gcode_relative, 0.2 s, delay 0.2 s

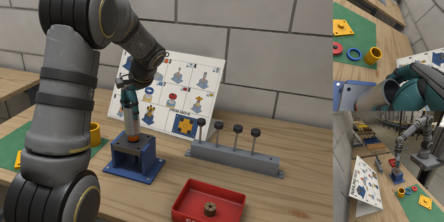R 497 119 187, -9 -7 -99, 61 78 -11, 37, tips 13 14 105, 21 63 105, 6 63 105. Base. Camera -177 -264 605, 82 33 -47, 38 -92 0

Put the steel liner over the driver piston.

G91 G1 X-0.8 Y-0.9 Z-4.1 A1.2 B-1.1 C0.1 S21.7
